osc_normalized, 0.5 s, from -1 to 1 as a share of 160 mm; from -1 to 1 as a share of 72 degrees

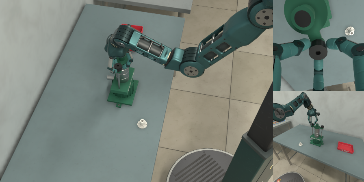R 486 265 251, 0 0 -100, -99 12 0, 33, tips 0 -25 151, 21 12 152, -22 12 152. Base. Camera -355 781 1363, 49 -36 -79, -59 -81 0

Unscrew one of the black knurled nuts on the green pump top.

[0.003, 0.001, 0.005, 0.000, 0.002, -0.748, 0.55, 0.000, 0.030, 0.008, -0.039, -0.023, 0.007, 0.033, -0.023, 0.011, 0.000, 0.000, 0.000]
